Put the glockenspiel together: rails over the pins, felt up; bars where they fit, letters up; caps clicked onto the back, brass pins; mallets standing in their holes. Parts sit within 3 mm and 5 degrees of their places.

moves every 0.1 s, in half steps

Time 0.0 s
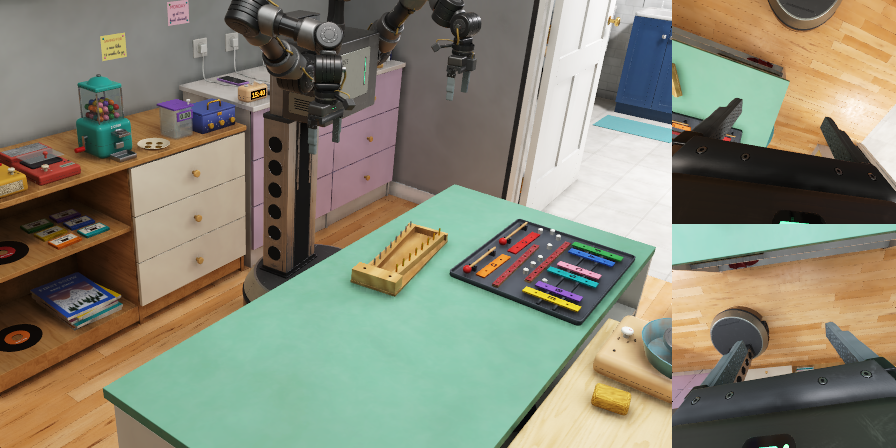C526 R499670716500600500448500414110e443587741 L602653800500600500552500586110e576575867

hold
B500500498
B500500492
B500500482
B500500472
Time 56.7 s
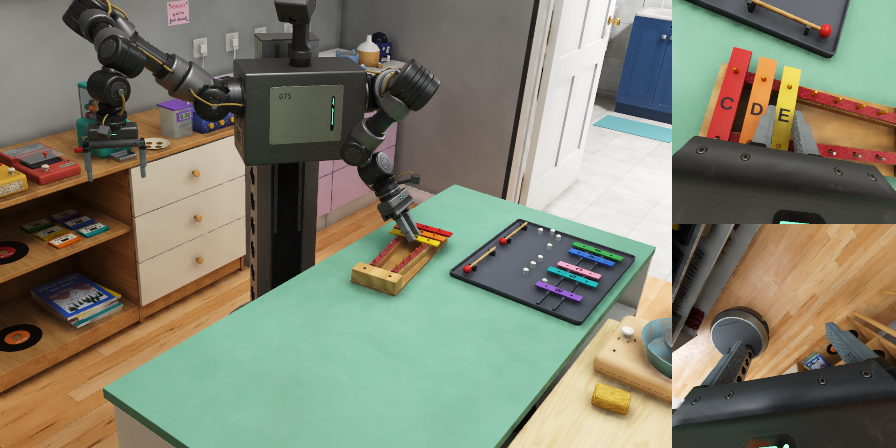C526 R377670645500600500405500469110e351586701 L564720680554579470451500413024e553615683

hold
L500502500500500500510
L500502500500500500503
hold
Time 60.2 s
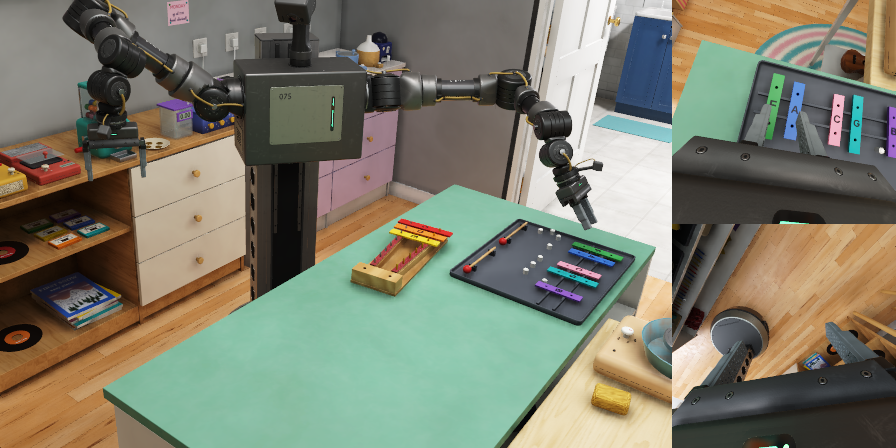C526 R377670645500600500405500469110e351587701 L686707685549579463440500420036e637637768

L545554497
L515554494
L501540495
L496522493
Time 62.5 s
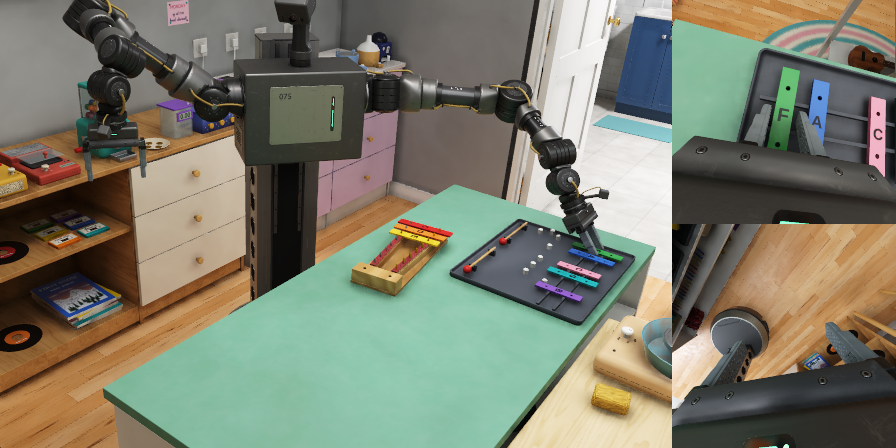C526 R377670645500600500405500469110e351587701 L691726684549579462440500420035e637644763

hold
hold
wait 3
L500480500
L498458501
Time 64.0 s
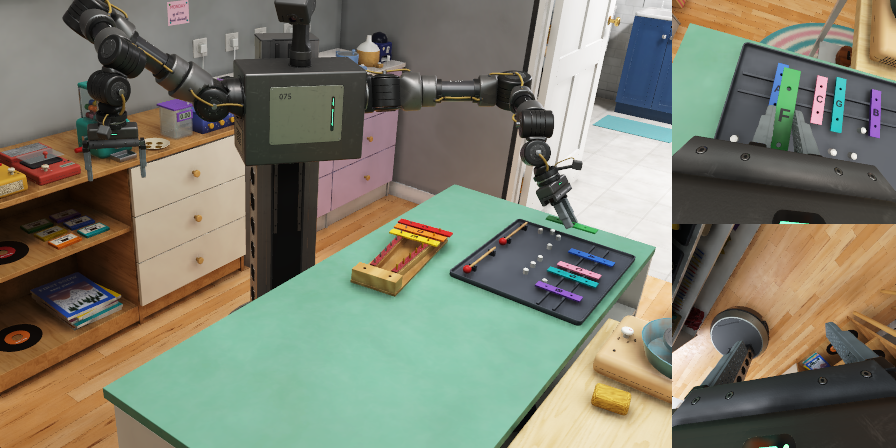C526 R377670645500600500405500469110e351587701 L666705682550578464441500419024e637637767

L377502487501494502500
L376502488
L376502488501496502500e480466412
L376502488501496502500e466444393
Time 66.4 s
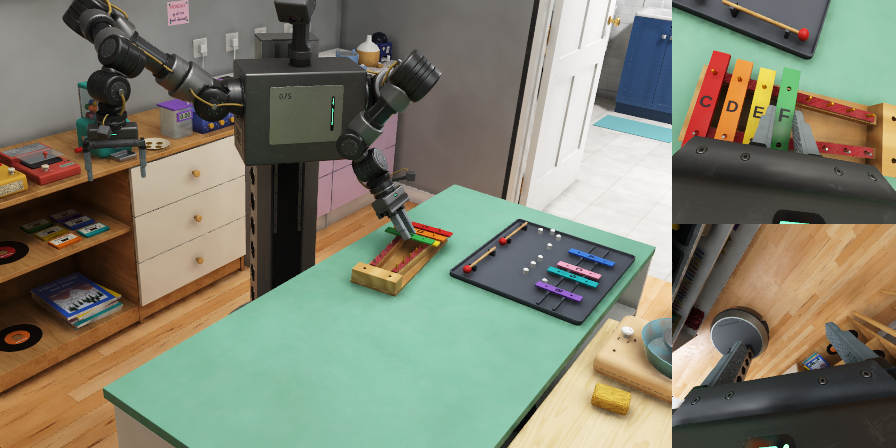C526 R376670645500600500405500469110e351587701 L559715672554579470451500413024e554610685

L500500500
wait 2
L500502500
L500504500
L500506500
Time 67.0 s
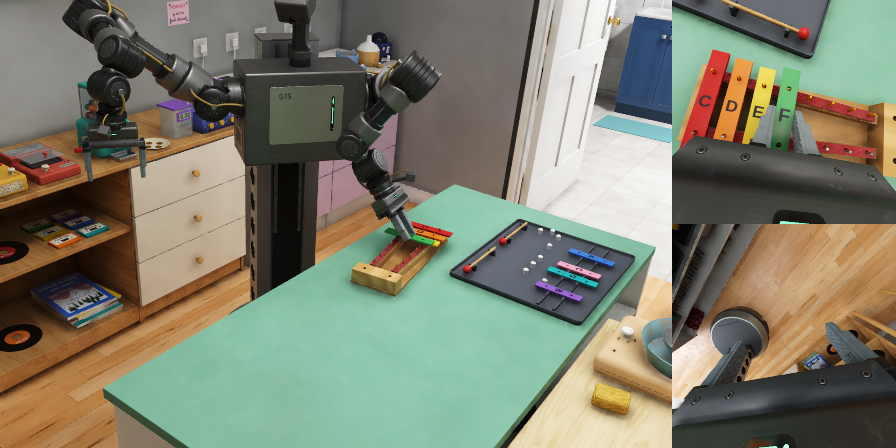C526 R376670645500600500405500469110e351587701 L559715672554579470451500413024e554610684

L500508500
L500510500
L500510500
L500512500
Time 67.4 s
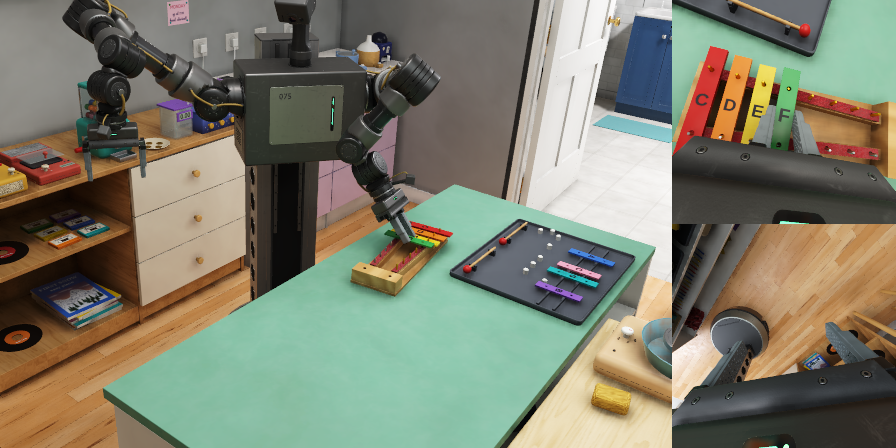C526 R377670645500600500405500469110e351587701 L559717672554579470451500413024e553612684

L500514500
L500514500
L500512500
hold
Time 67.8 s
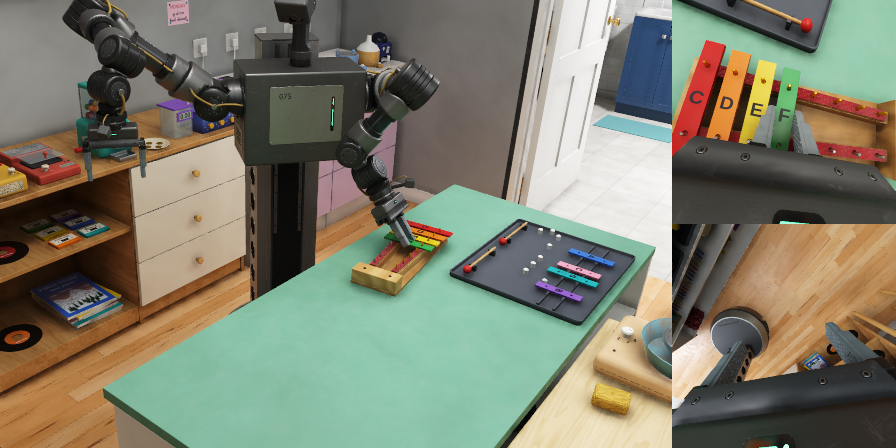C526 R377670645500600500405500469110e351587701 L559720672554579470451500413024e553614683

hold
hold
L500502500500500500510
L500502500500500500503
hold
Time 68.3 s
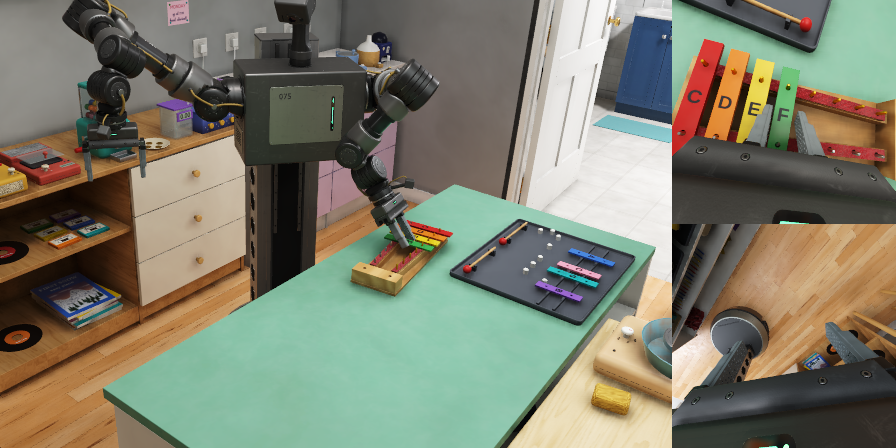C526 R376670645500600500405500469110e351587701 L559720672554579470451500413033e553615683

hold
hold
hold
hold
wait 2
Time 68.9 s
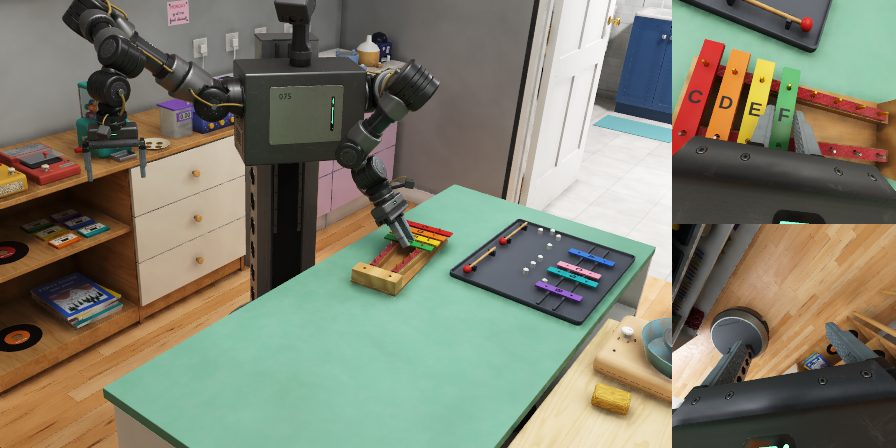C526 R376670645500600500405500469110e351587701 L559720672554579470451500413027e553615683

L500478500
L506456499500500500509
L527432494e535432533
L553428488e564428544
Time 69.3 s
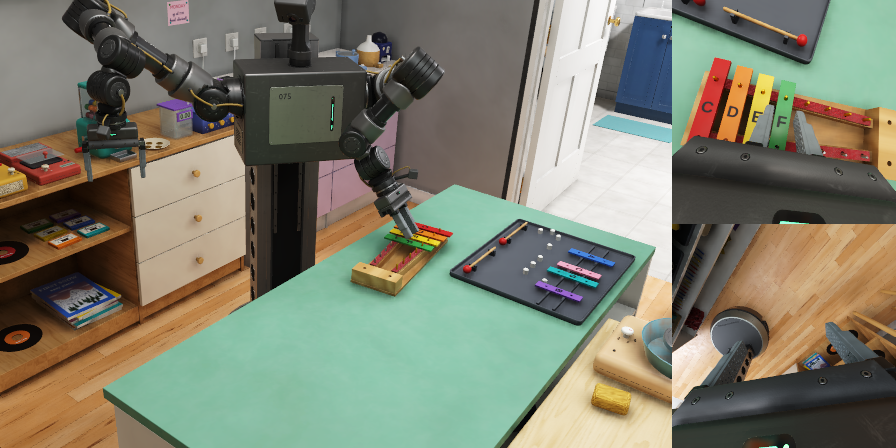C526 R376671645500600500405500469110e351587701 L562711671554579470451500413036e556608686

L585444479500502500500e597446548
L610472474500504500500e620476549
L624492470500506500500e630498550
L625500469500506500500e629508555
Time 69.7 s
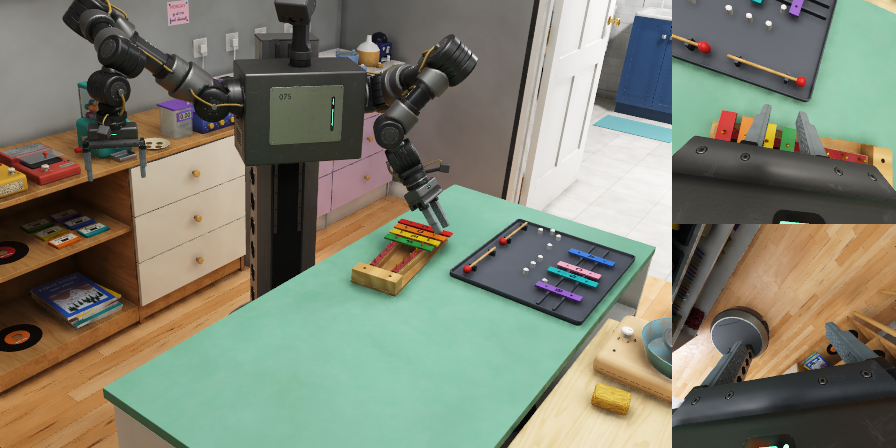C526 R377670645500600500405500469110e351587701 L583705666553579469449500414036e577601695

L623500469500506500500e634522564
L622500471498506501500e631536572
L624500470498506501500e629544580
L625500469e617554580
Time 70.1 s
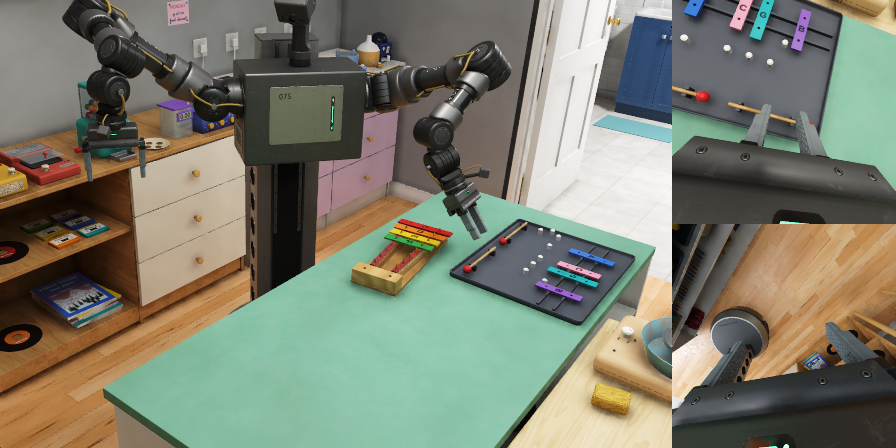C526 R376670645500600500405500469110e351587701 L606705660551579467446500416036e602607708

L623500469499506498500e606566580
L623498469499506498500e594574580
L623498469499506498500e577572574
L623498469497506499500e559562563
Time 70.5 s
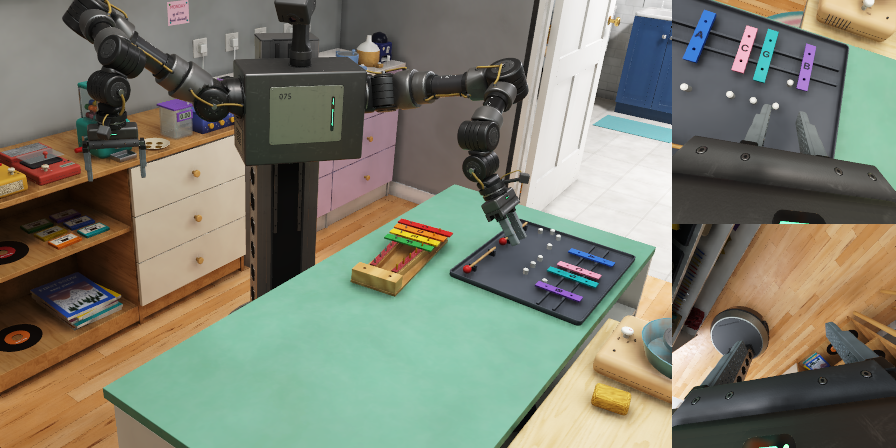C526 R377670645500600500405500469110e351587701 L630705654550579466443501418036e620620723

L623500469497506499500e543552551
L623500469497506499500e531544538
L618504469
L609512470500504500500
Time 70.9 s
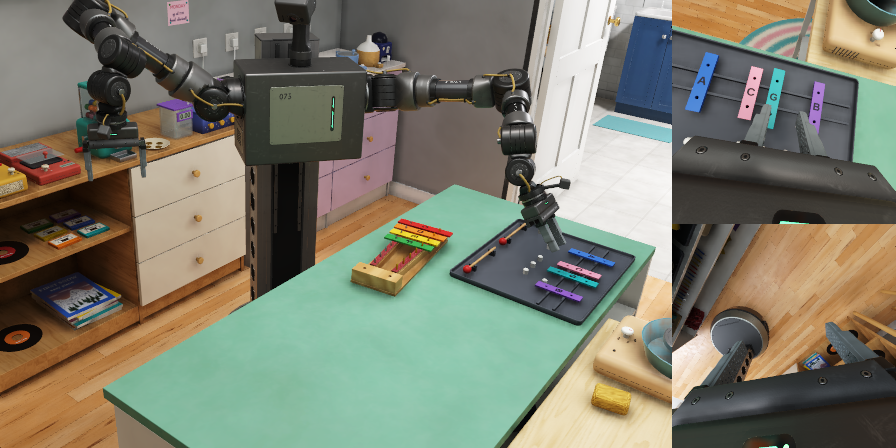C526 R377670645500600500405500469110e351587701 L654706649549579464441500420036e627628731

L581536477
L548556484
L517556493497502499500
L501540495
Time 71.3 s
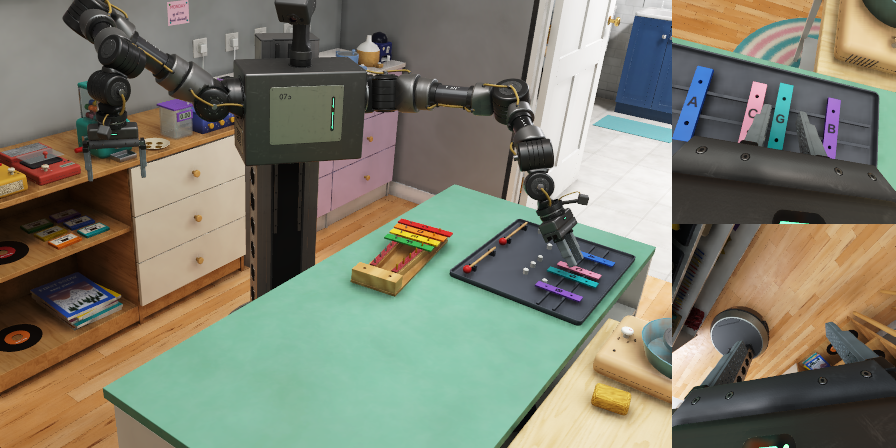C526 R377670645500600500405500469110e351587701 L663715647549579463439500420036e627635729

L496522498
hold
L497504499
hold
hold
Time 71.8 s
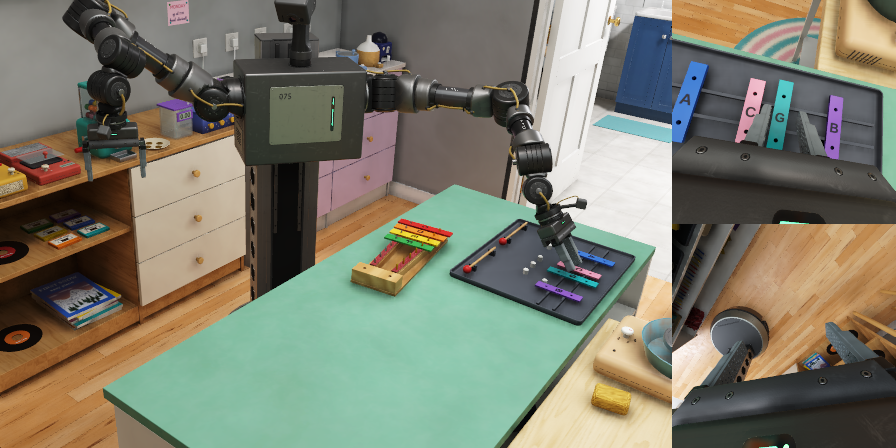C526 R377670645500600500405500469110e351587701 L663717646549579463439500421036e627637729

hold
L500510500
L501524502
L501534502
L501534502
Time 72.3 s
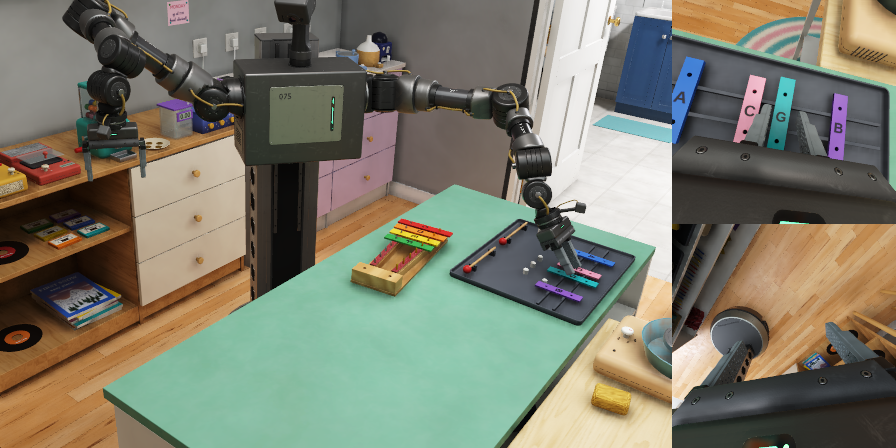C526 R377670645500600500405500469110e351587701 L663721646549579463439500420036e627639728

L500528500
L500520500
L498512501
L500506500
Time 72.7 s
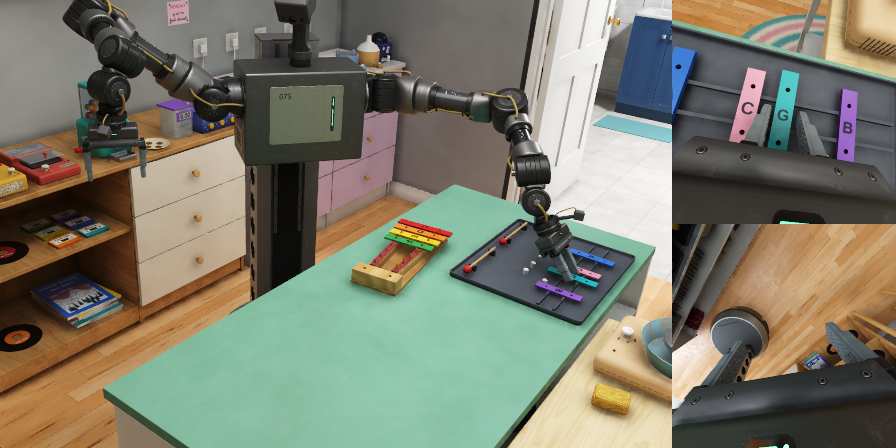C526 R377670645500600500405500469110e351587701 L663726647549579463439500421036e626642727

L500502500
L500500500500500500464
hold
hold
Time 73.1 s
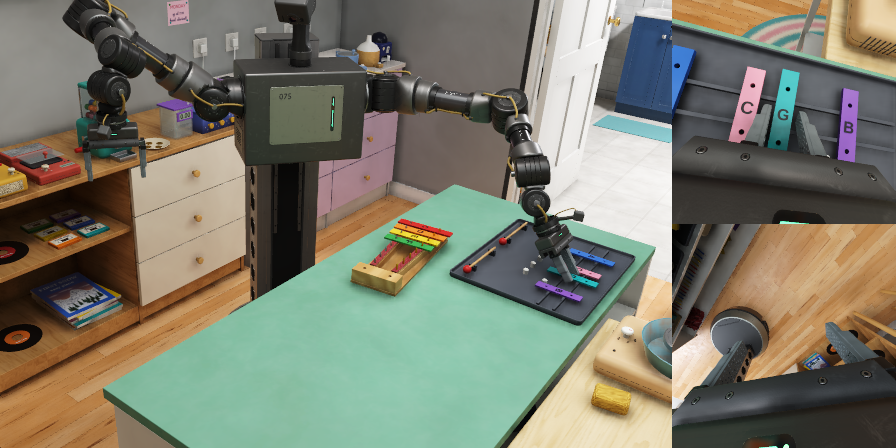C526 R377670645500600500405500469110e351587701 L663726646549579463439500421029e626642727

hold
hold
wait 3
L500480500
L500458500
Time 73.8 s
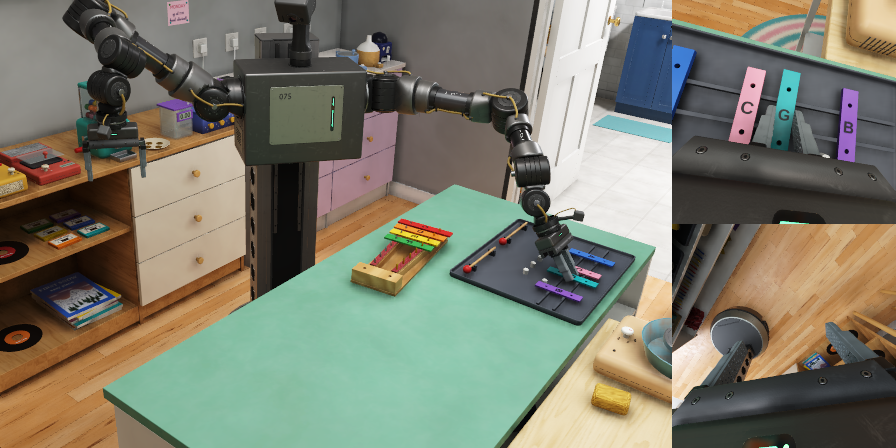C526 R377670645500600500405500469110e351587701 L663725647549579463439500421024e626641728

L494424501e503454512
L480408505500498500500e501444513
L449414508e498442513
L417436513500496500500
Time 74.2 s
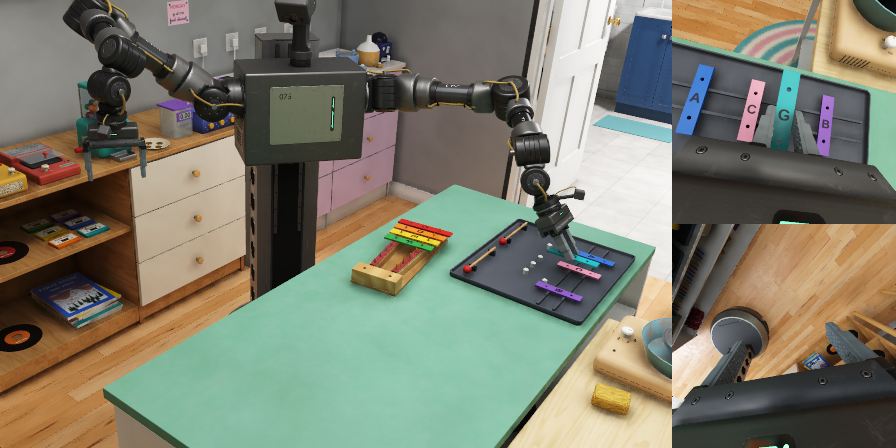C526 R377670645500600500405500469110e351587701 L659710647549579462440499420024e627632730

L393466518502496499500
L384486518503494501500
L379500519
L377502520501494502500
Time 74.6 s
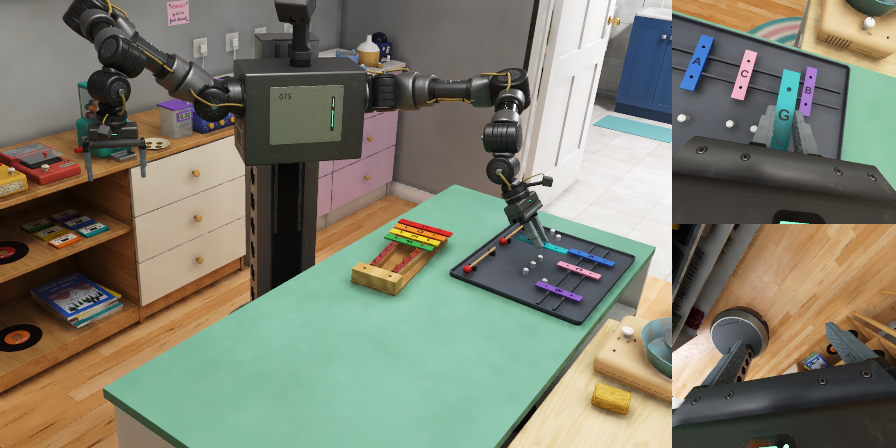C526 R377670645500600500405500469110e351587701 L638705651550579464442500418024e624627727

L377502520e457470442
L376502521500494500500e440454428
L376500521502494499500e421438419
L376502521502494499500e402434413
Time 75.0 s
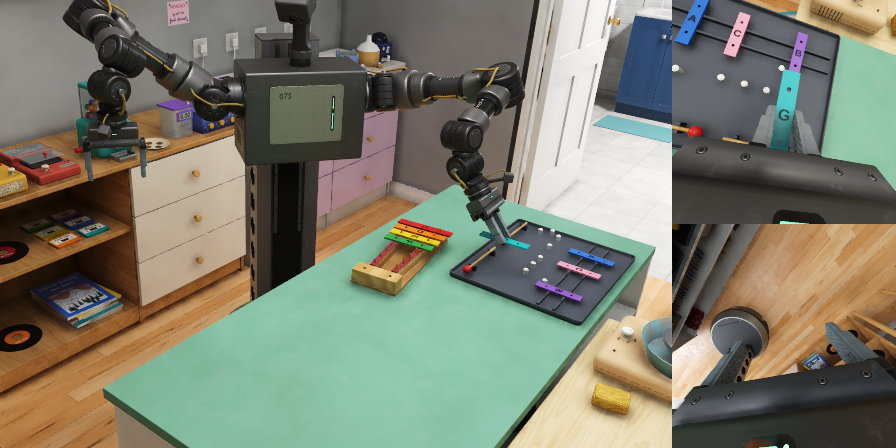C526 R377670645500600500405500469110e351586701 L615705654551579465445499417024e615620715

L377500520503494501500e389434416
L378500521503494501500e381442421
L378500521501494502500e368446426
L378502524500494500500e366462432
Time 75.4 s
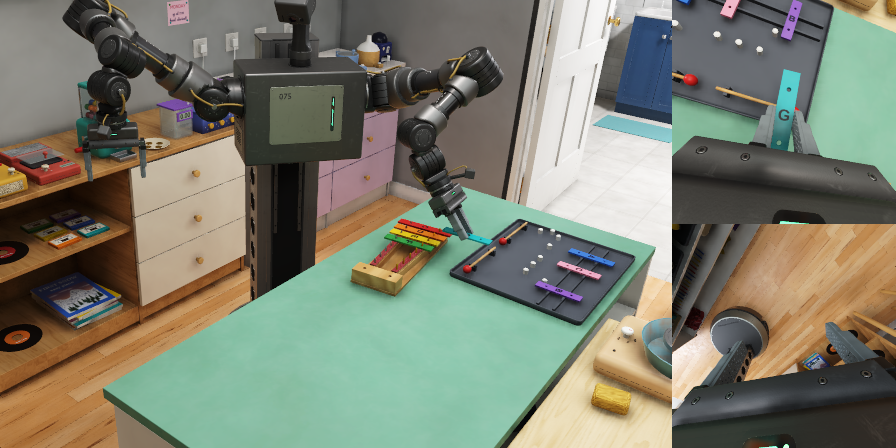C526 R377670645500600500405500469110e351586701 L591705658552579468448500415024e592608700

L378502521e360468442
L378502521502496499500e359474452
L379500519503496501500e361478462
L386506519503496501500e365482474
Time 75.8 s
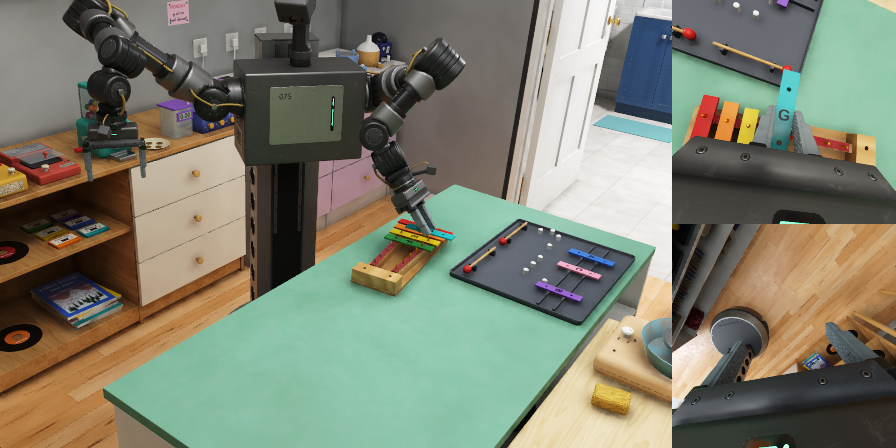C526 R376670645500600500405500469110e351586701 L568705662554579469450500413024e565602690

L414524515e390504478
L444544511e424528477
L473548506
L491536501
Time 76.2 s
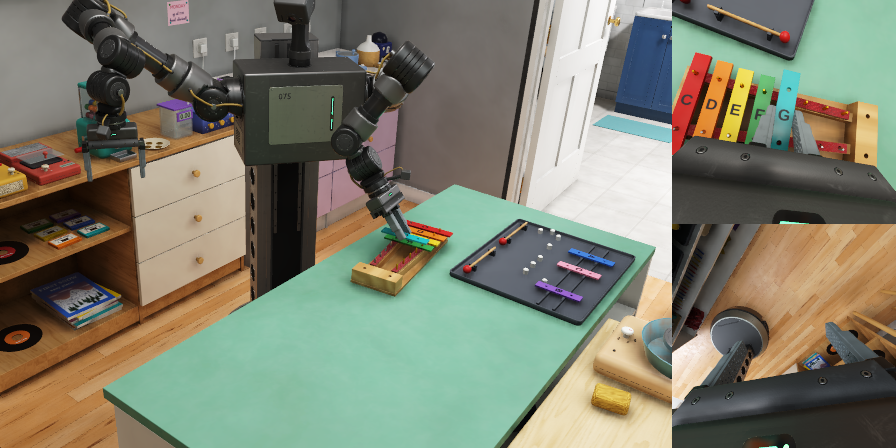C526 R376671645500600500405500469110e351587701 L555712664554579471451501413024e549606686

L500520500498500501500
L501508502
L501502502
hold
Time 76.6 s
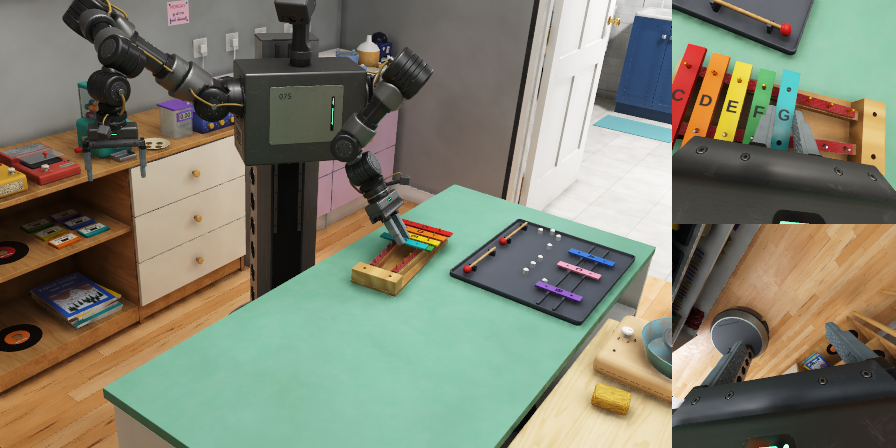C526 R376670645500600500405500469110e351586701 L555714665554579470451500413024e549608685

hold
hold
L500500500
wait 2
L500502500
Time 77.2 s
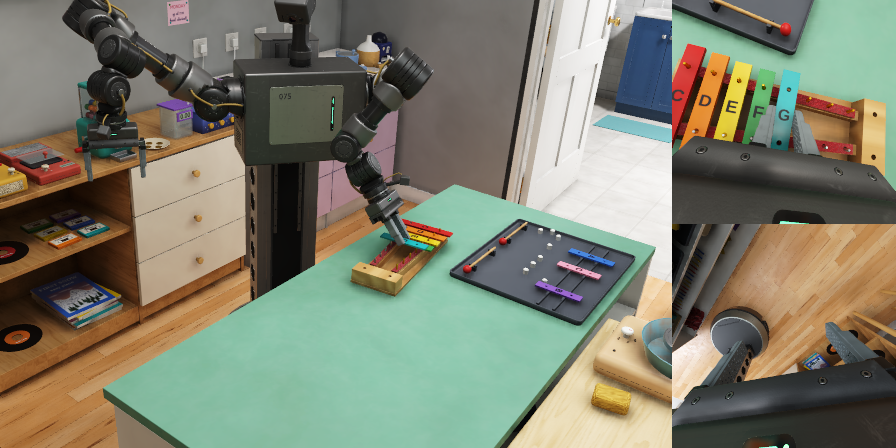C526 R376670645500600500405500469110e351587701 L555715664554579470451500413024e549608685

L500504500
L500506500
L500506500
L500510500
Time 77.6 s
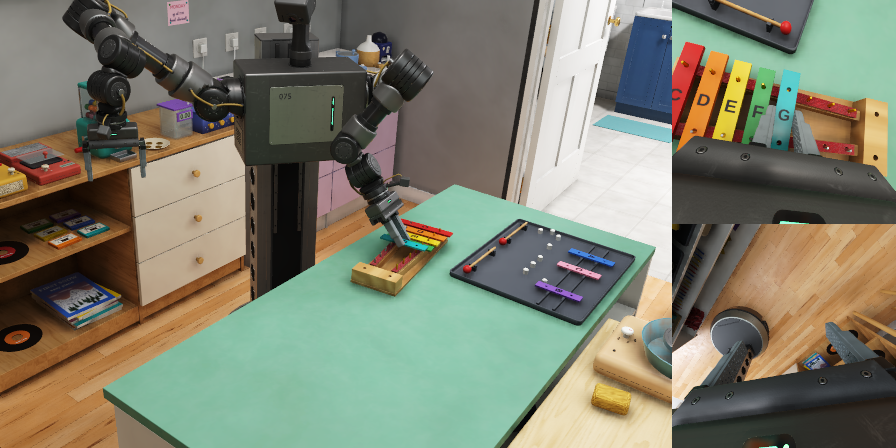C526 R376670645500600500405500469110e351587701 L555716664554579470451500413024e549609684

L500512500
L501514502
L500514500
L500512500
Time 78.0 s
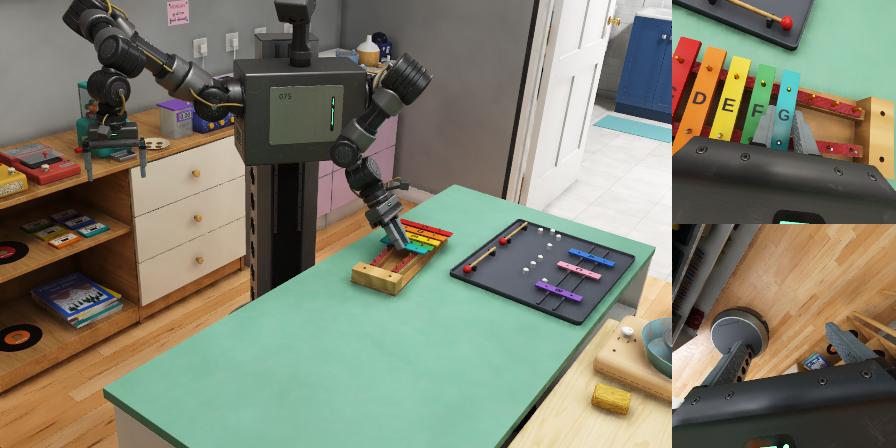C526 R377670645500600500405500469110e351587701 L555718664554579470451500413024e548612683

L500510500
L498506501
hold
L500502500
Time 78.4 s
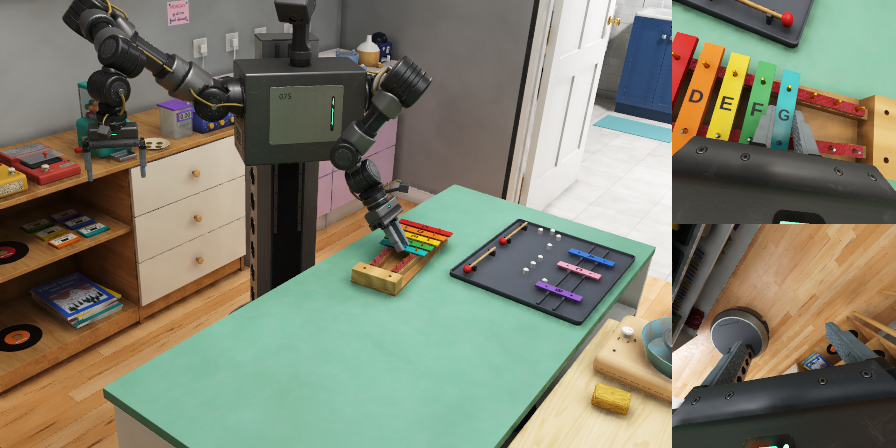C526 R376670645500600500405500469110e351587701 L555720664554579470451500413024e548613683

hold
hold
L500502500500500500510
L500502500500500500503
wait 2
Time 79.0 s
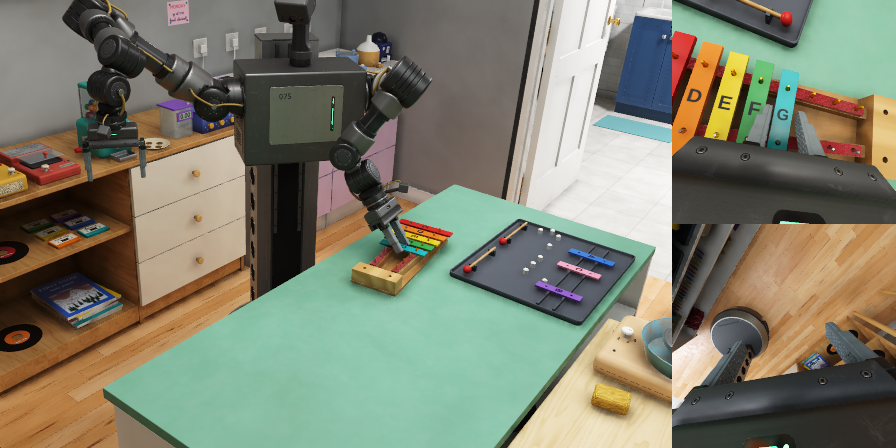C526 R376670645500600500405500469110e351587701 L555720664554579470451500413033e548613683

hold
hold
hold
hold
hold
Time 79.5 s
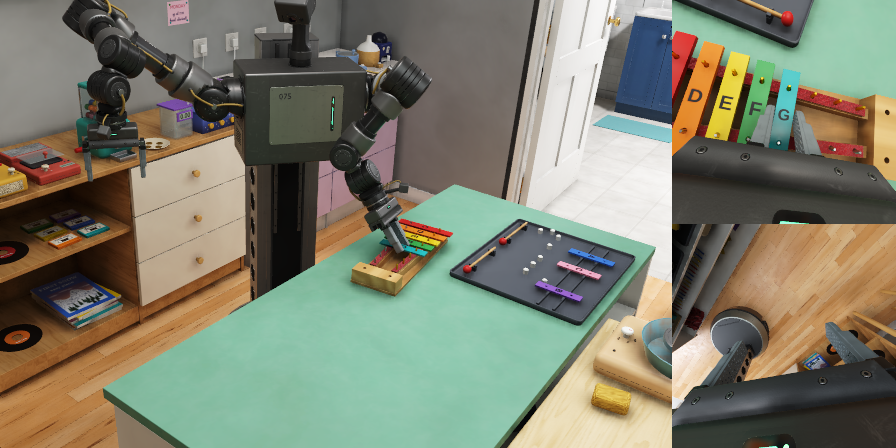C526 R376670645500600500405500469110e351587701 L555720664554579470451500413027e548613683

L502480499
L505456501500500500509
L527432503
L554426506
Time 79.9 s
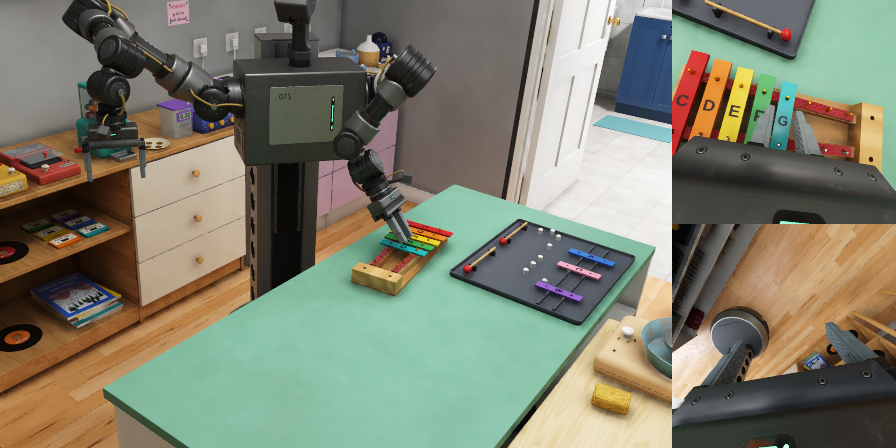C526 R376671645500600500405500469110e351586701 L558711665554579470451500413034e551607685

L587446508500502500500e588444542
L611472508e606468540
L625492509501504502500e620488544
L627498508500504500500e639508549
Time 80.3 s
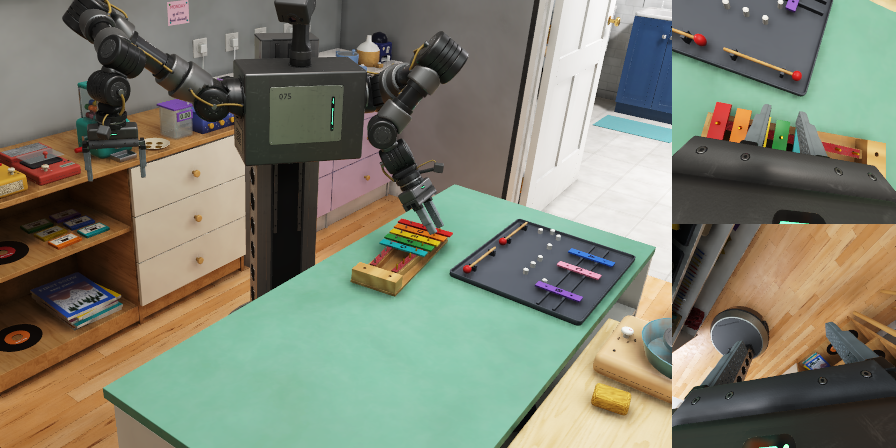C526 R377670645500600500405500469110e351587701 L579705666553579469450500414036e570599693

L626500511500504500500e648522560
L627500512500504500500e648528574
L626500511500504500500e645536588
L626500511499506498500e637542599
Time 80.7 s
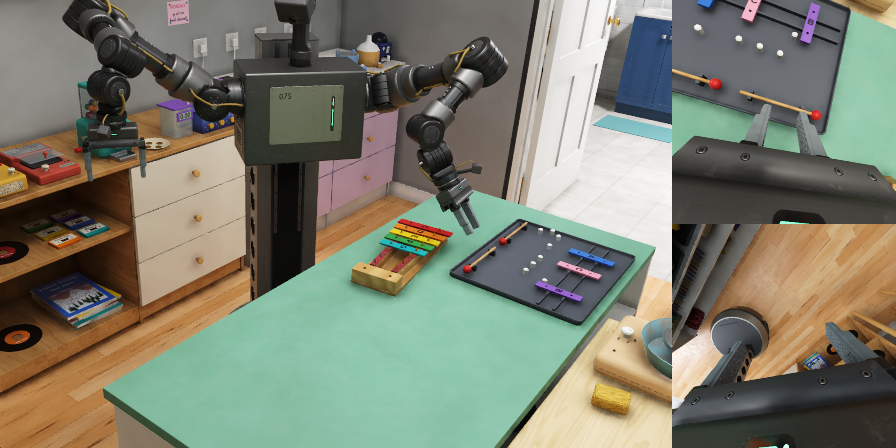C526 R377670645500600500405500469110e351587701 L603705668552579468447500415036e599604707

L623500510e630552610
L623498510499506498500e618560617
L624500512e604566620
L626498511500504500500e588568620
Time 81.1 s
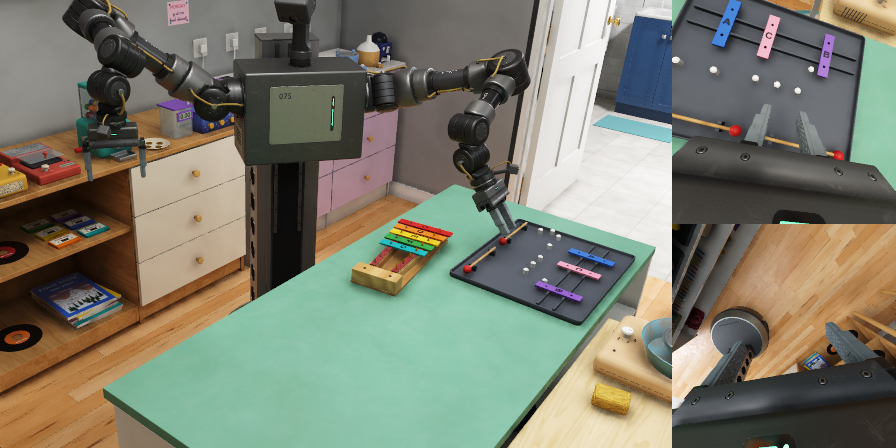C526 R377670645500600500405500469110e351586701 L627705670551579466445500417036e622615729

L626500511500504500500e570572614
L625498509499506498500e554564605
L623500510499506498500e539560593
L622498508499506498500
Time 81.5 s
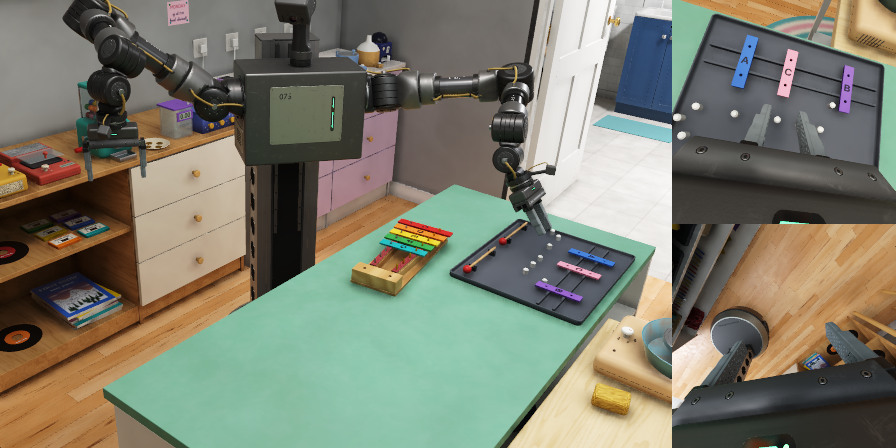C526 R377670645500600500405500469110e351587701 L651705672550579465442501418036e633628749

L622498508
L622500508497504499500
L620504507497504499500
L614514506
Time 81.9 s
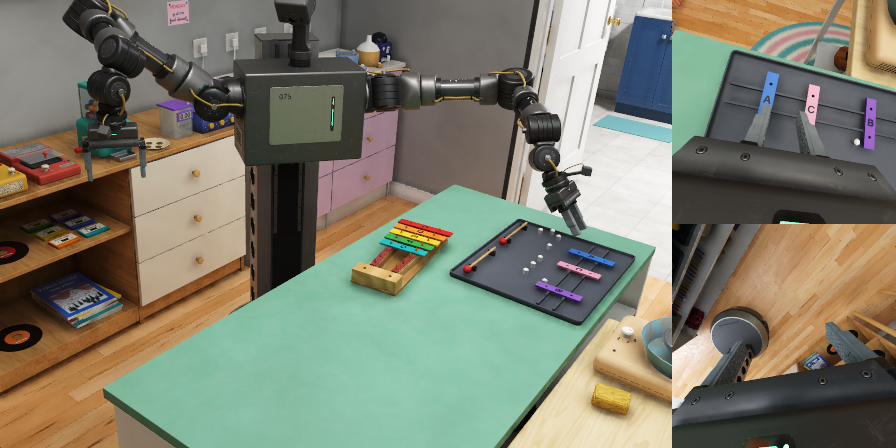C526 R377670645500600500405500469110e351587701 L675706674549579464440500420036e636634758

L582534502
L548554500500502500500
L516554496
L501540495
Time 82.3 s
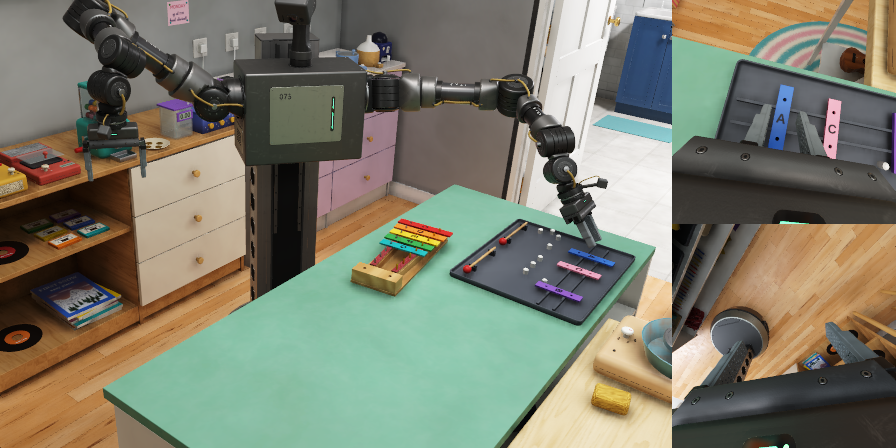C526 R377670645500600500405500469110e351587701 L685715675549579464440500420036e636638757

L495522496
hold
hold
hold
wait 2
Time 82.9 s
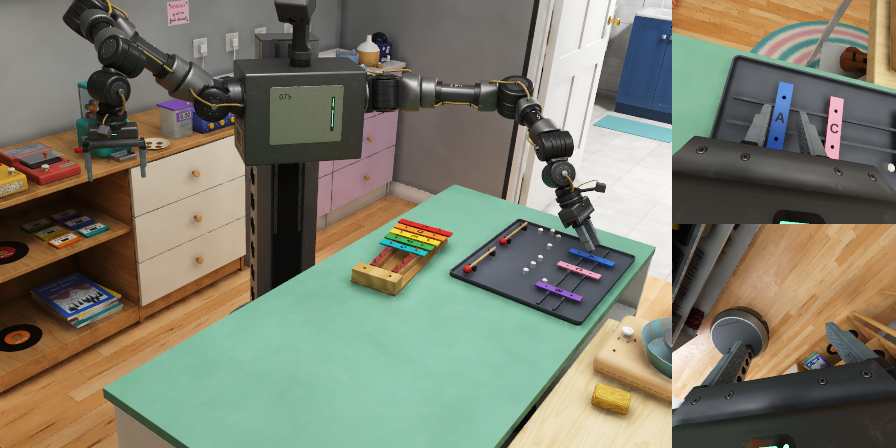C526 R377670645500600500405500469110e351587701 L684717674549579463440500420036e636639756

L500512500
L501524502
L501536502
L501534502
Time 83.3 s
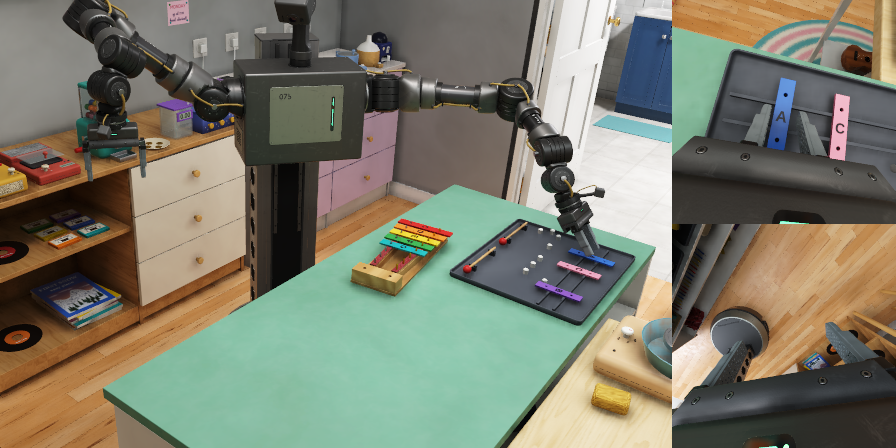C526 R377670645500600500405500469110e351587701 L684721675549579463440500420036e636641755

L500530500
L500520500
L500512500
hold
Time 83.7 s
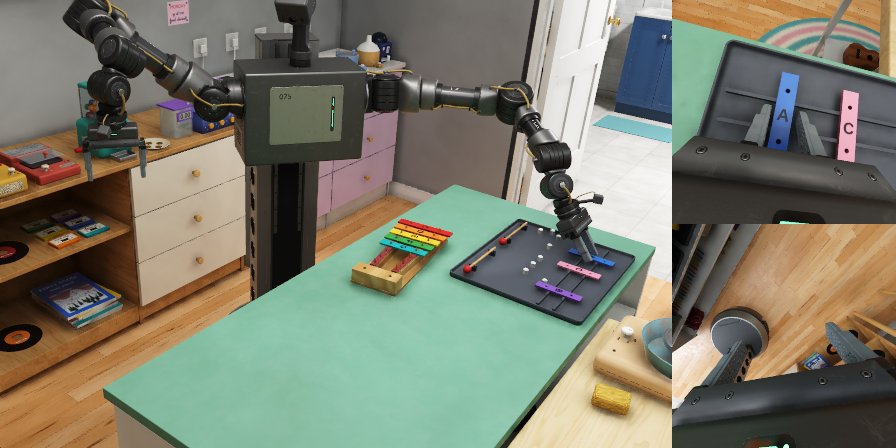C526 R377670645500600500405500469110e351587701 L684726675549579463440500420036e636643754

L500502500
hold
L500500500500500500464
hold
hold
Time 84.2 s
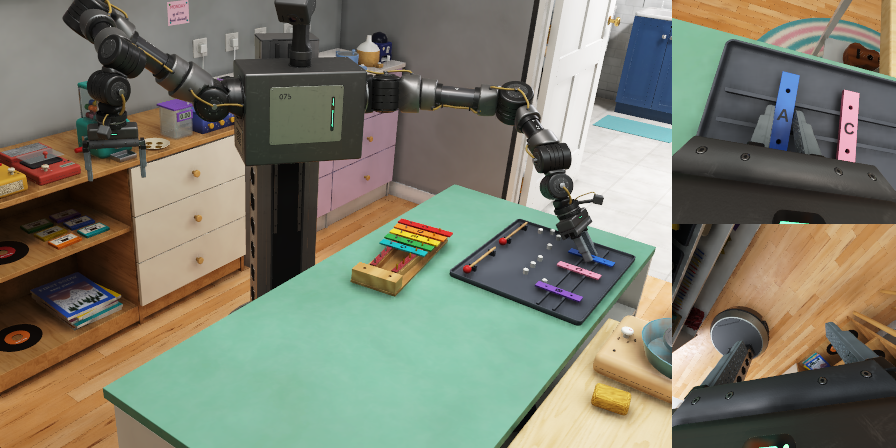C526 R377670645500600500405500469110e351587701 L684726675549579463440500420025e636643754

hold
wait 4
L498480501
L498456501
L493424500
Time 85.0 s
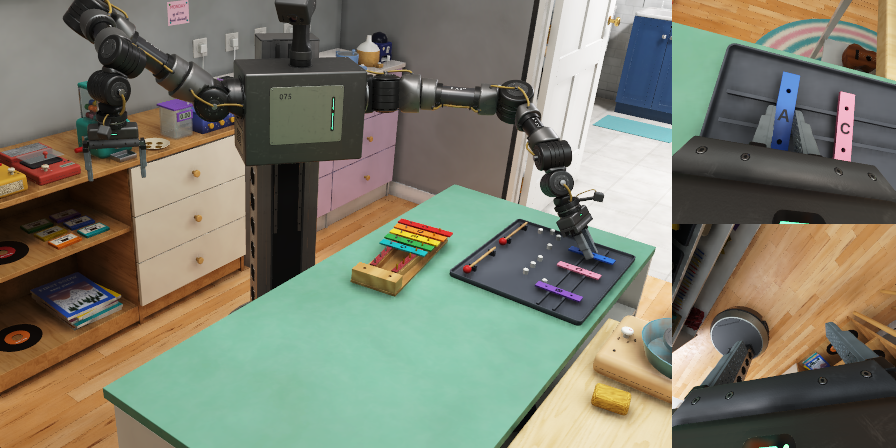C526 R377670645500600500405500469110e351587701 L684722675549579463440500420024e636642756

L480408498
L447414491
L415436489500498500500
L392466484500496500500
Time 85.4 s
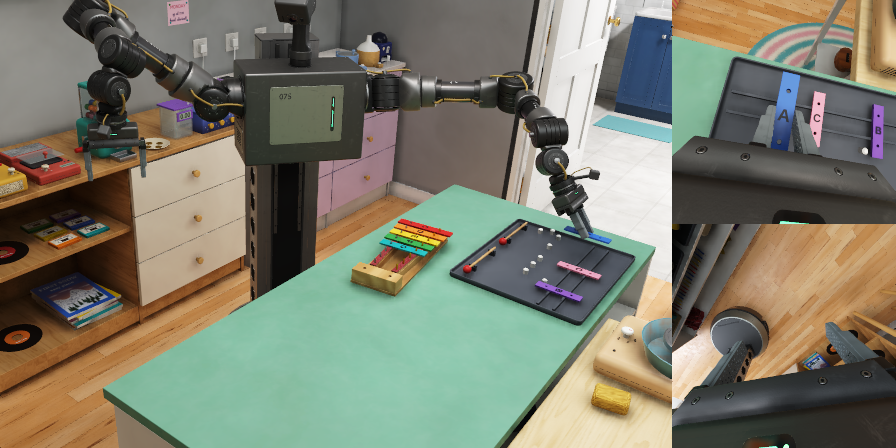C526 R377670645500600500405500469110e351587701 L676707674549579463440500420024e636636759

L382486483500496500500
L376500481500496500500e489480453
L374502482501496502500
L375502484503494501500
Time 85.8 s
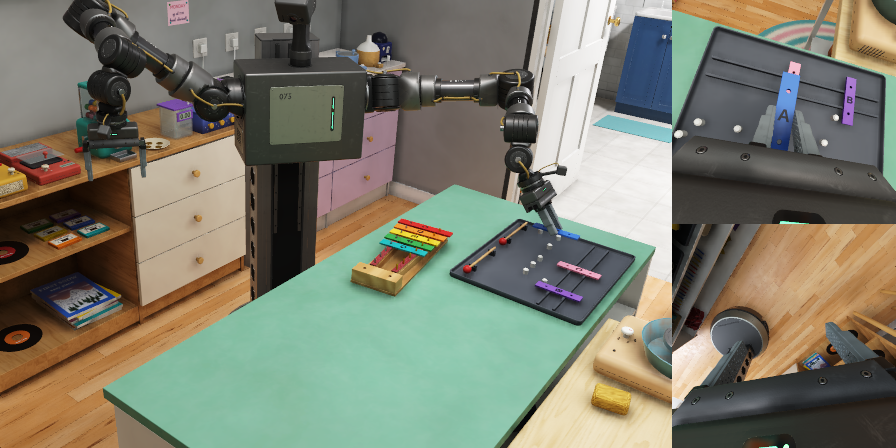C526 R377670645500600500405500469110e351586701 L653705670550579464442499419024e634632751

L377502483
L374502482500496500500e457454400
L376502481500496500500e442436390
L375500484500496500500e423426383
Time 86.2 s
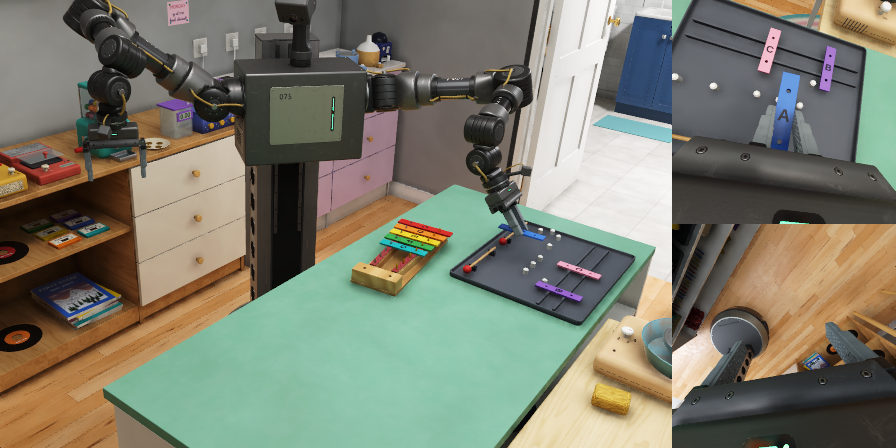C526 R377670645500600500405500469110e351587701 L629705667551578465444499417024e627625734

L375500484503494501500e407428378
L375500484e393434382
L375500484501494502500e380440387
L376502486e375454399
